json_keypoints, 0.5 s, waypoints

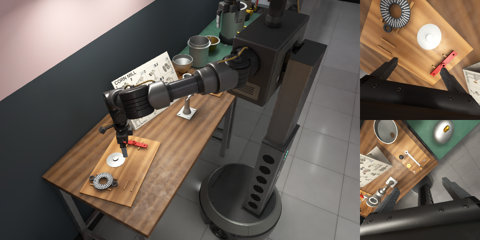R 400 -299 442, 0 0 -100, -42 -91 0, 110. L 448 528 140, 0 0 -100, 68 -73 0, 110. Base. Camera -285 1085 1155, 43 -58 -69, -81 -59 -1
{"right": {"points": [399.7, -299.5, 562.4, 427.1, -240.3, 442.6, 372.5, -358.3, 442.3]}, "left": {"points": [448.1, 527.8, 260.4, 492.2, 480.2, 140.4, 403.5, 575.1, 140.4]}, "base": [0.0, 0.0, 0.000]}

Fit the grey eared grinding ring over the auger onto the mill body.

{"right": {"points": [399.8, -299.8, 562.4, 427.1, -240.6, 442.5, 372.6, -358.6, 442.3]}, "left": {"points": [460.9, 687.3, 188.6, 482.5, 626.0, 68.7, 439.4, 748.4, 68.6]}}
